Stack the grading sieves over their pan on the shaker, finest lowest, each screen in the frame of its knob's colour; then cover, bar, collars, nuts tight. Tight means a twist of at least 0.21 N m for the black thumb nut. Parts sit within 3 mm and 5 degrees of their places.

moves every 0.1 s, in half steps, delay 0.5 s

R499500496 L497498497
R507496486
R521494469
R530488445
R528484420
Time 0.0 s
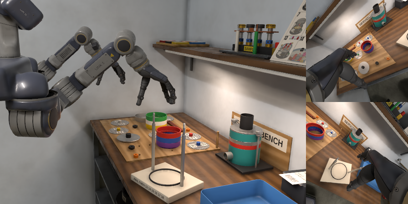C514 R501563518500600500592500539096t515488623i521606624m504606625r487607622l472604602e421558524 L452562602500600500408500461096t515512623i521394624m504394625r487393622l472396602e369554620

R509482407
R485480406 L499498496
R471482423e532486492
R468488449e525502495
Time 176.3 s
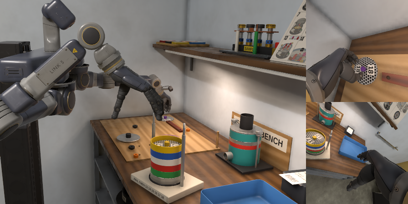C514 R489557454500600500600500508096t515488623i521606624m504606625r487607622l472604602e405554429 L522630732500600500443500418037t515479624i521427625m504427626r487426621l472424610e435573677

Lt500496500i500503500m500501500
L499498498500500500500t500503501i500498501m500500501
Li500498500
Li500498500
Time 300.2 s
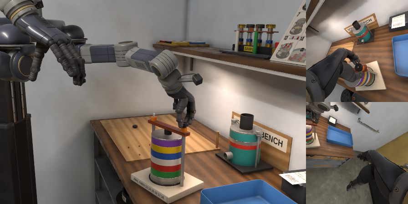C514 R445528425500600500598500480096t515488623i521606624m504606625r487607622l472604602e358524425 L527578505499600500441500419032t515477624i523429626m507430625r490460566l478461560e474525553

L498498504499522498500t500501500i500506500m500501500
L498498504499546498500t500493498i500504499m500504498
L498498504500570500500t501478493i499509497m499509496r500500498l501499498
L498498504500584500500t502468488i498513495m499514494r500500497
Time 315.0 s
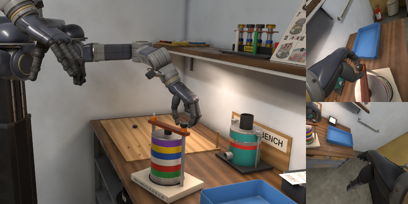C514 R445528425500600500598500480096t515488623i521606624m504606625r487607622l472604602e358524425 L527579506500600500411500547032t515477624i524429625m506430625r490460564l478460558e487526598

L497498503502418499500
L497498503500428500500
L497500503501442502500
L497500505501468502500
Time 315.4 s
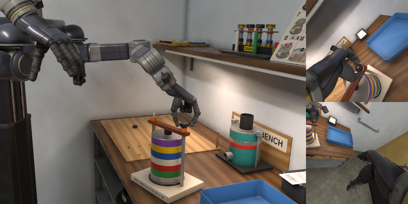C514 R445528425500600500598500480096t515488623i521606624m504606625r487607622l472604602e358524425 L527579505500600500406500467032t515477624i524429625m506430625r490460566l479460559e484524574

L497498505
hold
hold
L498500504499504498500t500494500i500505500m500505500
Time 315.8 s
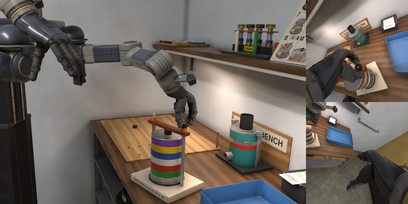C514 R445528425500600500598500480096t515488623i521606624m504606625r487607622l472604602e358524425 L527579505500600500437500422032t515477624i524429625m506430625r490460566l479461559e475526554

L497500503499508498500t500490500i500510500
L497498503500514500500t500496500m500505500
L498498504500522500500t499500500i499500500m500501500
L500498503500548500500t501487496i499505498m500506497r500500499l500500499e530490556
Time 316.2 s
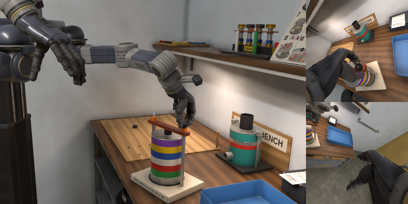C514 R445528425500600500598500480096t515488623i521606624m504606625r487607622l472604602e358524425 L527579505499600500441500419032t515477624i524429625m506430625r490460566l479461559e474526553

L497498503500574500500t502473491i498511496m499512495r500500497l501500497
L498498504500588500500t504465485i498517494m499516493e538486596
L498498504498598501500r500500497l501499497
L500498503498604501500i498518494r500500497e524494607
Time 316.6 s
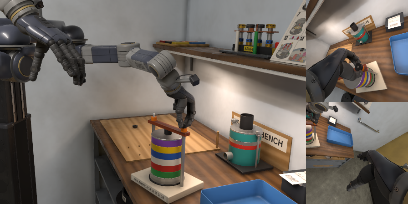C514 R445528425500600500598500480096t515488623i521606624m504606625r487607622l472604602e358524425 L527579505500600500434500425024t515473625i524435626m506434626r490460566l479461559e476526556

L500498503498606501500r500500497l500500498
L500498503500602500500r500500497l500500498e507512587
L498498501497594500500e502514571
L498498501498588501500t503467486r500499497l500499498
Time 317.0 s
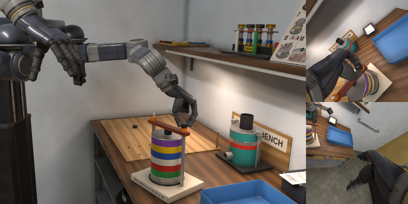C514 R445528425500600500598500480096t515488623i521606624m504606625r487607622l472604602e358524425 L527579505500600501402500482020t516470624i524435625m506436625r490460563l479461556e485523578

L498498501498582501500e498530533
L498498501497580500500
L498498501499580498500r499499499l500499499
L498498501500582500500
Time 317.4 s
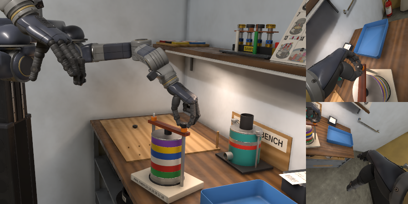C514 R445528425500600500598500480096t515488623i521606624m504606625r487607622l472604602e358524425 L527579506500600501412500548020t516470624i524435625m506436625r490460560l479460554e487524594

L498498501500582500500
L498498501499578498500r500499499l500500499e499506439
L497498503500570497500
L498498501502564499500
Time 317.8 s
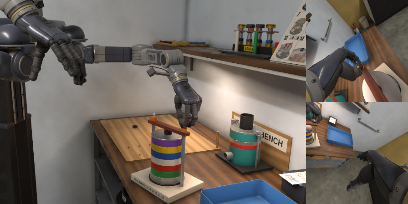C514 R445528425500600500598500480096t515488623i521606624m504606625r487607622l472604602e358524425 L527579506500600500457500590020t516470624i524435625m506436625r490459557l479459552e487530602

L497498503500554500500
L497498503500530500500
hold
hold
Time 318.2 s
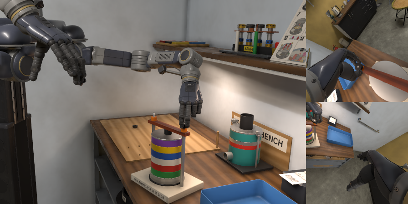C514 R445528425500600500598500480096t515488623i521606624m504606625r487607622l472604602e358524425 L527579506500600500515500599020t516470624i524435625m506436625r490458556l478458551e487536593

L495498504500494497500t502472489i497516495m500512495r500499500
L497498503502486499500t500488496i499507498m500505498
L497498503502464499500t500501500i500499500m499500500r500501500
L497498503502442499500t501501500i500498500m500499500r500501500e510512578
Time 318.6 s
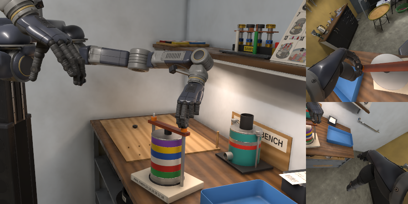C514 R445528425500600500598500480096t515488623i521606624m504606625r487607622l472604602e358524425 L527579506499600499545501590020t516470624i524435625m506436625r490458556l478459551e485534577

L498498504499432498500t501502500i500496500m500497500
L498498504497426500500t501502500i500496500m500496500
L497498503498420501500t501504500i500496500m500495500r500500503l500501503e500478554
L496498501500418500500t500503500i500498500m500497500r500501504
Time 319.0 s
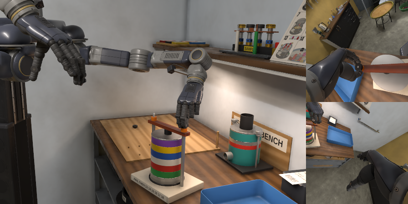C514 R445528425500600500598500480096t515488623i521606624m504606625r487607622l472604602e358524425 L527579505500600501532499595022t515473624i524435625m506436625r490458556l478459551e486535584

L496498501500418500500l501502506
L496498501498418501500r500501506l501501503
L498498501498418501500t500499500l500500503
L498498501500414500500r500500504l500500502
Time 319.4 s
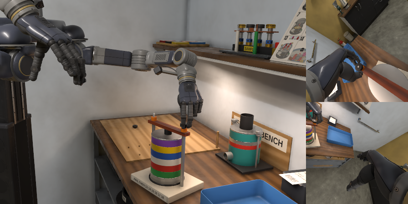C514 R445528425500600500598500480096t515488623i521606624m504606625r487607622l472604602e358524425 L527579506500600500476500597030t515476624i524430625m506431625r490458557l478459551e487534600

L498498501500410500500
L498498501500406500500r500500501l501500502
L500498503500404500500r500500501e489488408
L497498503500402500500
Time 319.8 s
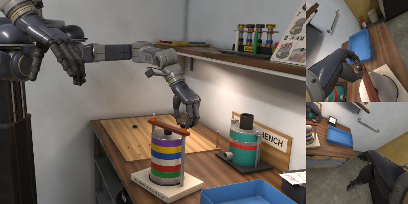C514 R445528425500600500598500480096t515488623i521606624m504606625r487607622l472604602e358524425 L527579506500600501425500566033t515477624i524429625m506430625r490460564l478460557e487525600

L497498503500402500500
L497500503500408500500e468514395
L495502504501420502500
L497500503501428502500
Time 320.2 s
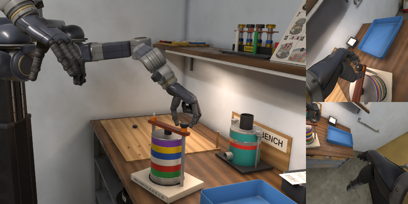C514 R445528425500600500598500480096t515488623i521606624m504606625r487607622l472604602e358524425 L527579505500600500401500511032t515476624i524429625m506430625r490460566l479461559e487522589

L497500503500444500500
L495500504500472500500
L497500505500492500500
hold
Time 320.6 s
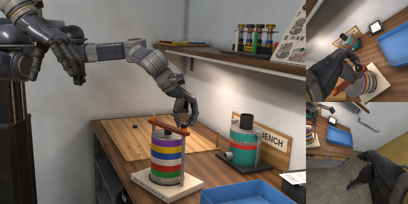C514 R445528425500600500598500480096t515488623i521606624m504606625r487607622l472604602e358524425 L527579505500600500418500443032t515476624i524429625m506430625r490460566l479460559e482522568

hold
hold
L497498503500504500500t500498500i499503500m501502500
L497498503500508500500t500490500i499510500m501510500
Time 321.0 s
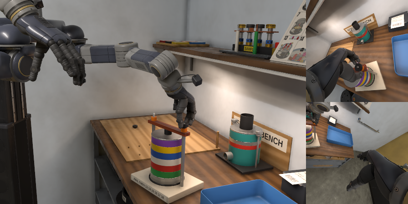C514 R445528425500600500598500480096t515488623i521606624m504606625r487607622l472604602e358524425 L527579505500600500441500419032t515476624i524429625m506430625r490460566l479460559e474525553

L498498504500514500500t500492498i499504499m500503499r500500499
L498498504500522500500t500501500i500502500m499500500r499500500
L498498504500548500500t500488497i499506498m499506498r500500499l500500499e530484556
L498498504499572498500t501476492i499513496m500513495r500500497l500500497
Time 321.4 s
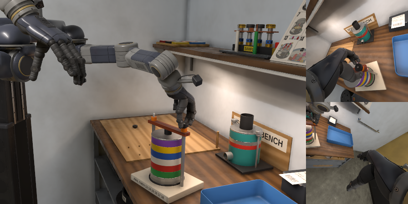C514 R445528425500600500598500480096t515488623i521606624m504606625r487607622l472604602e358524425 L527579505500600500440500420032t515476624i524429625m506430625r490460566l479460559e474526553

L497498505498588501500t501473491i499513496m500513495e539484598
L498498504498600501500t501473490r500500497l501500497e532488605
L498498504498606501500t501470488i498514495m499514494r500500497
L498498504500606500500t502467486i497515495m499516493l501499498e516506601
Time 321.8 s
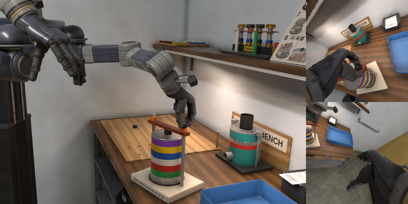C514 R445528425500600500598500480096t515488623i521606624m504606625r487607622l472604602e358524425 L527579505500600501424500435023t516472624i523435625m506434625r490460566l479460559e479524561

L499498506500602500500r500500497l500500498
L499498506498594501500t501468486l500500498e503514570
L501498504497588500500r500499497l500500498
L501498504497582500500e500534534
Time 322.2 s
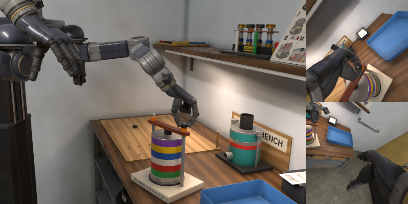C514 R445528425500600500598500480096t515488623i521606624m504606625r487607622l472604602e358524425 L527579505500600501400500492020t517471624i524436625m506435625r490460562l479460556e485521578

L501498504498580501500
L503498503500580500500i498516494r500499499l500499499
L503498503499580498500
L503498503498582501500
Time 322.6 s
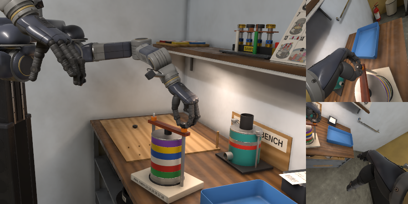C514 R445528425500600500598500480096t515488623i521606624m504606625r487607622l472604602e358524425 L527579505500600501422499562019t517470624i524436625m506435625r490460559l479460553e487523597

L501498502498578501500t500469486r499499499l500499499
L501498502498570501500
L501498502500564500500
L501498502500552500500
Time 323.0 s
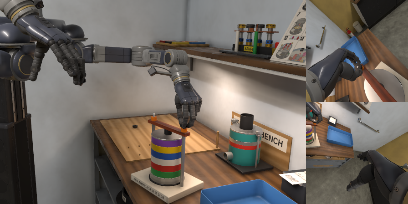C514 R445528425500600500598500480096t515488623i521606624m504606625r487607622l472604602e358524425 L527579506501600501479499598019t517470624i524436625m506435625r490458557l478459552e487534600

L498498501498528501500
hold
L498498501500502500500
hold
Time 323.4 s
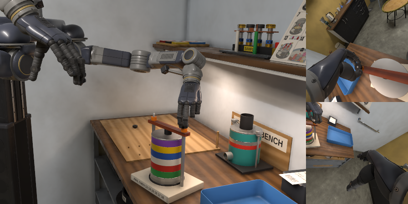C514 R445528425500600500598500480096t515488623i521606624m504606625r487607622l472604602e358524425 L527579506500600500527500596019t517470624i524436625m506435625r490458556l478458551e486536589

hold
L500498500500494500500t499480493i498510497m500510496
L500498500500484500500t500497499i500502499m500502499e505498522
L501498502500464500500t500501500i500499500m500499500
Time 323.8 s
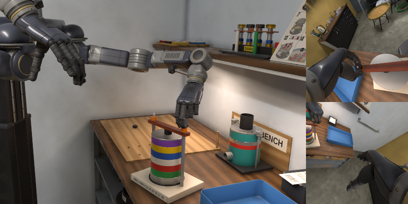C514 R445528425500600500598500480096t515488623i521606624m504606625r487607622l472604602e358524425 L527579506500600500545500590019t517470624i524436625m506435625r490458556l478458551e485534579

L500498503500442500500t500501500i500497500m500497500
L500498503498430501500t500502500i500496500m500497500
L497498503498424501500t500503500i500496500m500496500e503490567
L496498501500418500500m500498500
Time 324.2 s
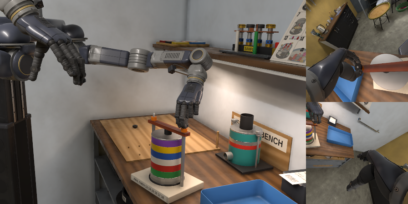C514 R445528425500600500598500480096t515488623i521606624m504606625r487607622l472604602e358524425 L527579506500600500540500592021t516472624i524436625m506435625r490458556l478458551e486534581

L496498501500420500500t500503500r500501501l500501501
L496498501499422498500r500503503
L496498501498422501500t499501500i499500500r500501506l501502505
L497498503498418501500r500501505l501501503
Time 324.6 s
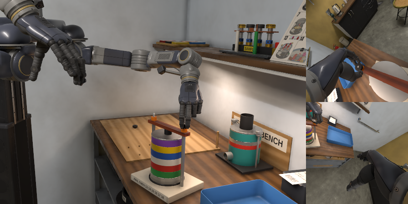C514 R445528425500600500598500480096t515488623i521606624m504606625r487607622l472604602e358524425 L527579506500600500499500600027t516474624i525432625m506432625r490458556l478458551e487536593

L498498501500414500500l501501505
L497498500500410500500r500500502l500501504
L497498500500406500500r500500502l500501504e493480423
L498498501500404500500r500500502l500500502
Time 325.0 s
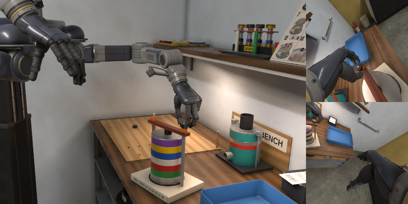C514 R445528425500600500598500480096t515488623i521606624m504606625r487607622l472604602e358524425 L527579506501600501443500582032t516477624i524430625m506430625r490460558l478459552e487528602

L498498501500404500500r500500502
L497500503500404500500r500500502e476508395
L497500503500406500500
L497500503500416500500
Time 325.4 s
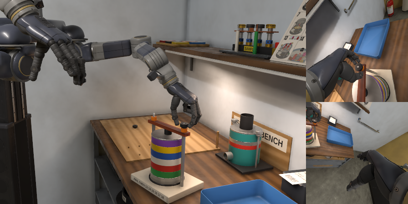C514 R445528425500600500598500480096t515488623i521606624m504606625r487607622l472604602e358524425 L527579506500600501405500530032t515477624i524430625m506430625r490460563l478461558e487521593

L495502504501428502500
L495500504501442502500i500499500
L495500504500468500500
hold
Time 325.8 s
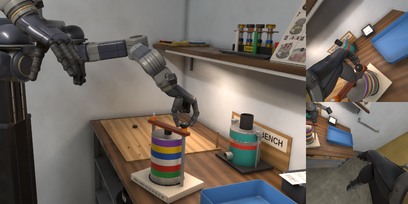C514 R445528425500600500598500480096t515488623i521606624m504606625r487607622l472604602e358524425 L527579505500600500409500459032t515477624i524430625m506430625r490460566l478461559e483520573

hold
hold
hold
L497498503500504500500t500495500i500505500m500505500
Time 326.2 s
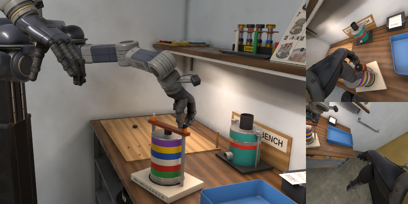C514 R445528425500600500598500480096t515488623i521606624m504606625r487607622l472604602e358524425 L527579505500600500441500420032t515477624i524430625m506430625r490460566l478461559e474525553

L497498503500508500500
L498498504500514500500t500491498i500503499m500503499r500499499l501500499
L498498504500522500500t501481495i499508498m500508497r500500497l501500497e514490527
L500498503500544500500t502472490i498513496m500512495
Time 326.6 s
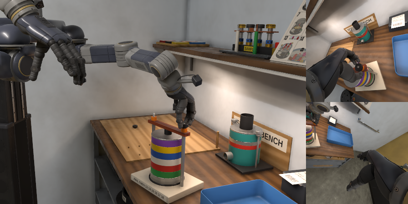C514 R445528425500600500598500480096t515488623i521606624m504606625r487607622l472604602e358524425 L527579505500600500441500419032t515477624i524429625m506430625r490460566l478461559e474525553

L501498504500566500500m500512495r500500497l501500497e535480574
L499498506497576500500t503471488i498515495m500513494r500500497
L501498504497576500500r500500497l500500498e527482584
L500498503500576500500t503469487i498517495m499515494r500500497l500500498
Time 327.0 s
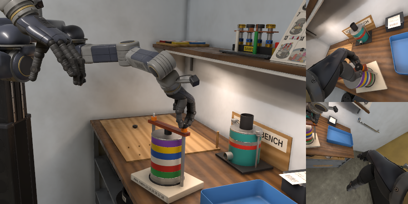C514 R445528425500600500598500480096t515488623i521606624m504606625r487607622l472604602e358524425 L527579505500600501432500427022t516471623i524433625m506434624r490460565l479461558e477524557

L500496503500572500500r500499497l500500498
L500496503500546500500
Lr500499498l500499498
Lt500472489i498516495m501512495r500499498
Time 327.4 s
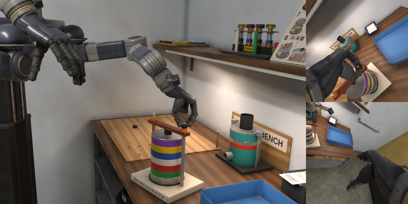C514 R445528425500600500598500480096t515488623i521606624m504606625r487607622l472604602e358524425 L527579505500600500404500472020t516470624i523434625m506435624r490460561l479461555e484520575

Lt500470488m501513495
Lt501469486i498517494m501514494r500499499l500499499
Lr499499499
L498498501498524501500r499499499l500499499
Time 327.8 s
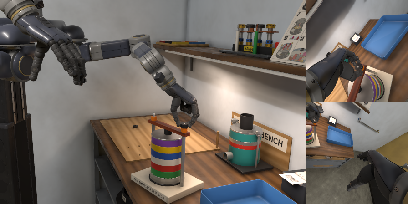C514 R445528425500600500598500480096t515488623i521606624m504606625r487607622l472604602e358524425 L527579506500600501400500506020t517470624i523434625m505436624r490460558l479460553e486519585

L498498501498562501500e506504555
L498498501499566498500
L498498501499534498500
Lt500469487r500499500
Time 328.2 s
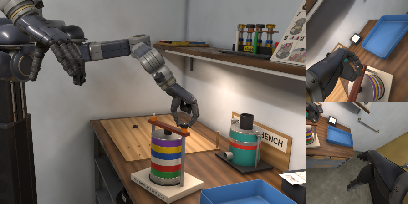C514 R445528425500600500598500480096t515488623i521606624m504606625r487607622l472604602e358524425 L527579506500600501400500506020t517470624i523434625m506436625r490458556l478459551e486519585

hold
hold
L498498501500536500500
L498498501500572500500e502524540
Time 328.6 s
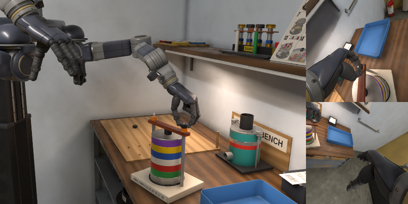C514 R445528426500600500598500480096t515488623i521606624m504606625r487607622l472604602e358524425 L527579506500600500409500541020t517470624i523434625m506436625r490458556l478458551e487521594

L498498501497558500500
L498498501497524500500
L497498500500506500500t498468487
hold
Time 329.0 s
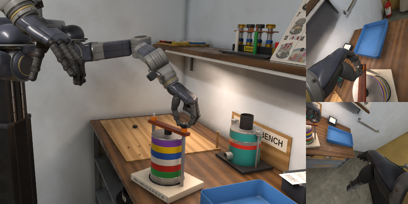C514 R445528425500600500598500480096t515488623i521606624m504606625r487607622l472604602e358524425 L527579506500600501414500551020t517470624i523434625m506436625r490457556l478458551e487522596

L497496500500502500500
L496498501500524500500
L496498501500556500500
L496498501500564500500t496468486m500513494
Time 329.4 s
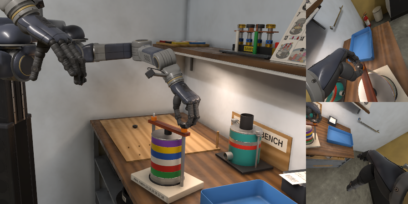C514 R445528425500600500598500480096t515488623i521606624m504606625r487607622l472604602e358524425 L527579506500600500430500571020t518470624i523434625m506437625r490457556l478458551e487525601

L496498501499538498500
L496498501499514498500
hold
hold
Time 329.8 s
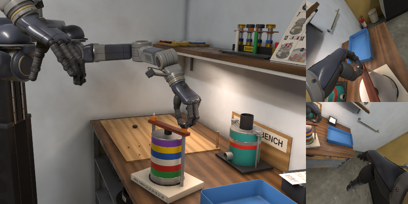C514 R445528425500600500598500480096t515488623i521606624m504606625r487607622l472604602e358524425 L527579506500600501445499584020t518470624i523434625m506437625r490457556l478458551e487528602

L496498501500534500500e502514483
L496498501500568500500t494469486
L496498501500560500500
L494498499500530500500
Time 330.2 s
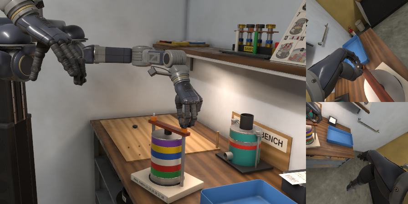C514 R445528425500600500598500480096t515488623i521606624m504606625r487607622l472604602e358524425 L527579506500600500460500592019t519470624i523434625m506437625r490457556l478458551e487532602

L493498501
Lt490469486
hold
L494498502500524500500
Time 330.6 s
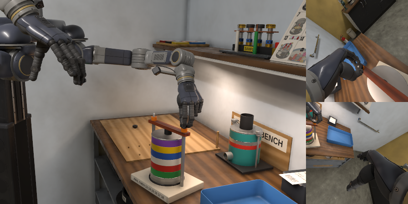C514 R445528425500600500598500480096t515488623i521606624m504606625r487607622l472604602e358524425 L528579506500600500488500599019t520470624i523434625m505437624r490457556l478458551e487535599

L494498502500554500500
L494498502502566499500t489469486i499517495
L493498501502546499500
L491498502t487469486
hold
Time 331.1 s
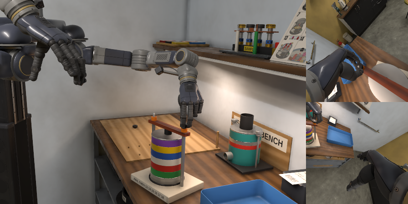C514 R445528425500600500598500480096t515488623i521606624m504606625r487607622l472604602e358524425 L528579506500600500495500600019t520470624i523434625m505438624r490457556l478458551e487536596

Li498513495
Lt491477491i498509497m500509496
Lt497493498i500503499m500503499
Lt500501500i500499500m500499500
